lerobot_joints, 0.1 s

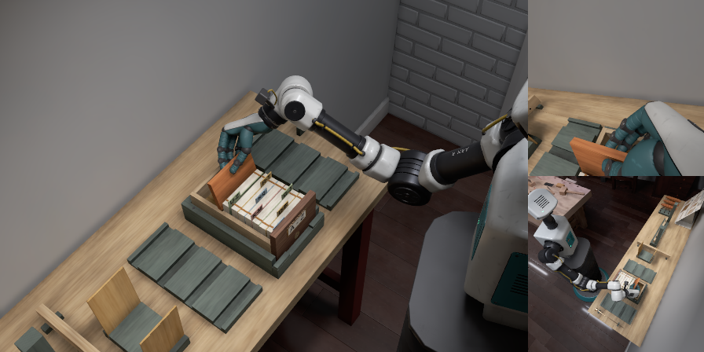R joints 31 11 93 40 -79 40, 606 -169 1031, 7 76 -65, 97 -21 -14, 7, tips 16 33 124, 21 56 126, 4 54 125, -13 52 122, -27 51 109. Torso joints 416. Base. Camera 162 649 2123, 25 -58 -78, -94 -34 -6
{"j1.pos": 30.8, "j2.pos": 11.0, "j3.pos": 93.4, "j4.pos": 40.1, "j5.pos": -78.5, "j6.pos": 39.5, "grip.pos": 7, "thumb_x.pos": 15.6, "thumb_y.pos": 33.4, "thumb_z.pos": 124.1, "index_x.pos": 21.1, "index_y.pos": 56.0, "index_z.pos": 125.5, "middle_x.pos": 4.3, "middle_y.pos": 54.1, "middle_z.pos": 124.9, "ring_x.pos": -12.8, "ring_y.pos": 51.7, "ring_z.pos": 121.6, "little_x.pos": -27.2, "little_y.pos": 51.1, "little_z.pos": 109.0, "t1.pos": 416.2, "forward.pos": 0.0, "left.pos": 0.0, "turn_left.pos": 0.0}

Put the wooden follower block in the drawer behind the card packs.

{"j1.pos": 29.9, "j2.pos": 11.2, "j3.pos": 94.1, "j4.pos": 40.6, "j5.pos": -77.4, "j6.pos": 38.4, "grip.pos": 0, "thumb_x.pos": 16.1, "thumb_y.pos": 53.4, "thumb_z.pos": 117.1, "index_x.pos": 19.8, "index_y.pos": 43.8, "index_z.pos": 120.7, "middle_x.pos": 4.7, "middle_y.pos": 49.6, "middle_z.pos": 122.5, "ring_x.pos": -12.4, "ring_y.pos": 49.4, "ring_z.pos": 120.6, "little_x.pos": -27.5, "little_y.pos": 51.5, "little_z.pos": 109.0, "t1.pos": 416.2, "forward.pos": 0.0, "left.pos": 0.1, "turn_left.pos": 0.0}
